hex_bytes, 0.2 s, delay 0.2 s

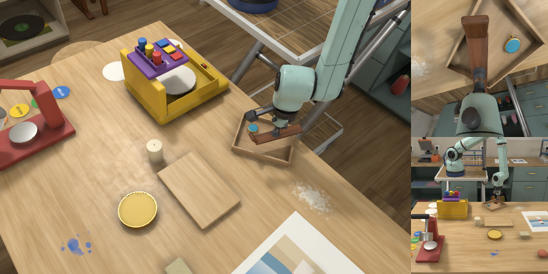R 236 737 569, 0 100 0, -51 0 86, 0. Camera 797, 4 80 60, 100 -5 0

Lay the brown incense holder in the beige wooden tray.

81182484D7FD819819FFF
